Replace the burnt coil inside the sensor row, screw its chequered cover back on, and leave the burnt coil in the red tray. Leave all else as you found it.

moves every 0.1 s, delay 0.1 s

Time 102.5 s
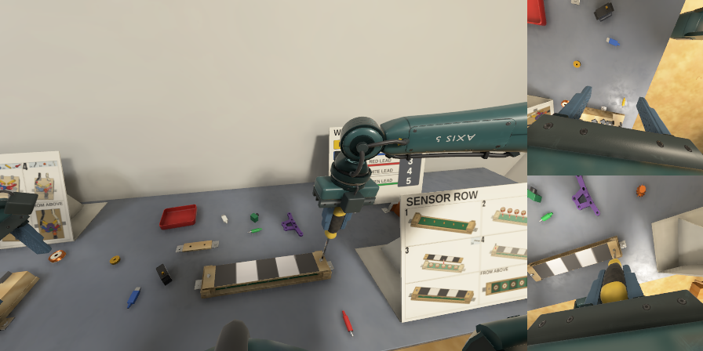C535 R541584320500600498600500500029e609514294 L396580285500600500517500401080e368541217 E492534

R500500500500543500500
R500501500500529500500e501503501
R500504500500515500500
R500506500500503500500
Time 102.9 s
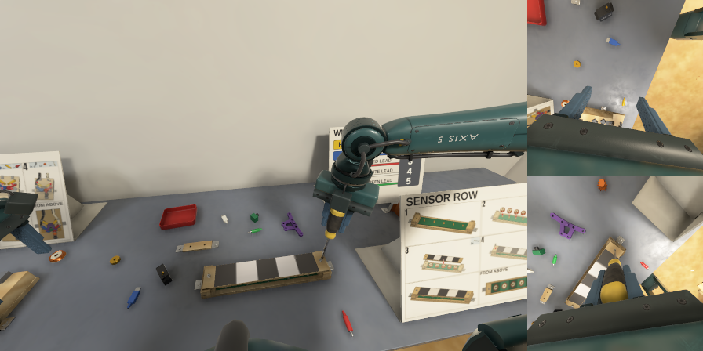C535 R541585320499600499584500446029e610514294 L396580285500600500517500401080e368541217 E492534

R500505500500491500500
R501503500500480499500
R501502500500465499500
R501502501500451499500
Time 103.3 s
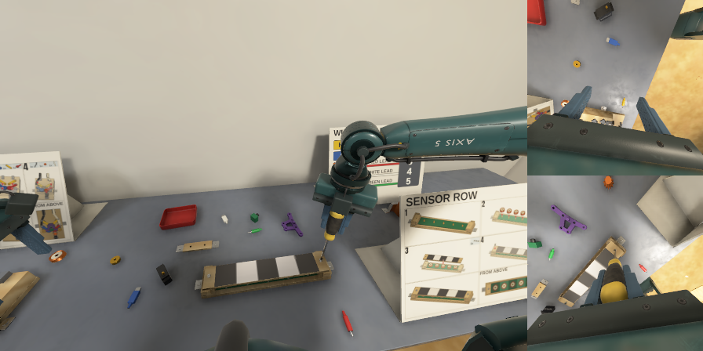C535 R541585320500600498596500472029e610516294 L396580285500600500517500401080e368541217 E492534

R501502501500444499500
R501502500500442500500e500505502
R502502500501442500500
R501502500501442500500
